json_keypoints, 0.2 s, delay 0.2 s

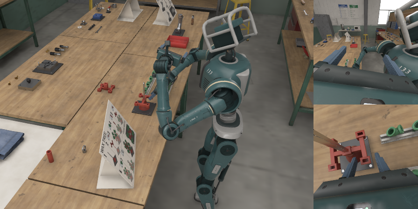R 478 -223 80, 59 -6 -81, -11 -99 -1, 52. L 310 74 587, -20 -98 -7, -95 21 -22, 110. Base. Camera 206 1471 1283, 11 -79 -60, -99 -15 1
{"right": {"points": [407.2, -216.2, 176.5, 481.5, -186.9, 79.9, 473.6, -258.8, 79.1]}, "left": {"points": [333.8, 191.0, 595.7, 248.0, 87.3, 573.3, 372.0, 60.1, 601.5]}, "base": [0.0, 0.0, 0.000]}

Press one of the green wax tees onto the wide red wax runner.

{"right": {"points": [399.3, -216.1, 195.9, 472.2, -186.7, 98.3, 464.1, -258.5, 97.4]}, "left": {"points": [333.7, 191.0, 595.4, 247.9, 87.2, 573.1, 371.9, 60.1, 601.3]}, "base": [0.1, -0.2, 0.000]}
